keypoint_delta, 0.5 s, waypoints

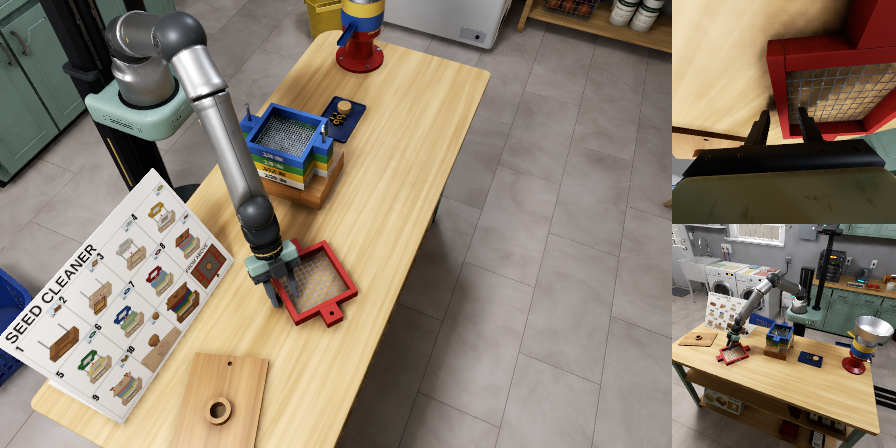R -102 1030 519, 24 87 -43, 87 1 49, 40. Base. Camera 1052, 1 82 57, 100 -1 0

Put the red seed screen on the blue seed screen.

R499500500536501520466500481
